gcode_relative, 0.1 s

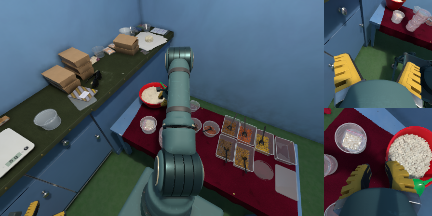R 359 -648 180, 44 20 -87, 70 -69 19, 34. L 441 99 247, 17 -79 -59, -97 -23 2, 87. Camera 46 -67 916, 30 -55 -78, -88 -47 0

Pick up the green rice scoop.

T1 G91 G1 X6.0 Y-10.7 Z-6.3 A-1.1 B1.1 C1.4 S32.1
